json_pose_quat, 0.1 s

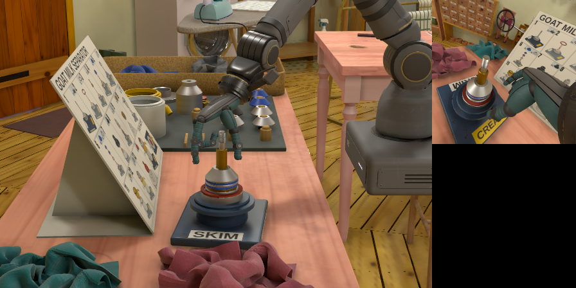R 477 335 931, -11 38 -92, 95 31 1, 44, tips 12 0 104, 12 78 105, 5 37 62. Base. Camera 466 1541 1343, 1 -95 -31, -100 -1 0
{"arm": {"position": [0.477, 0.335, 0.931], "rotation": [0.161, -0.574, -0.793, -0.124], "gripper": 0.044, "thumb": [0.012, 0.000, 0.104], "index": [0.012, 0.078, 0.105], "middle": [0.005, 0.037, 0.062]}, "base": [0.000, 0.000, 0.000]}

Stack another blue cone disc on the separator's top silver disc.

{"arm": {"position": [0.487, 0.259, 0.931], "rotation": [0.155, -0.629, -0.750, -0.132], "index": [0.012, 0.078, 0.106]}}
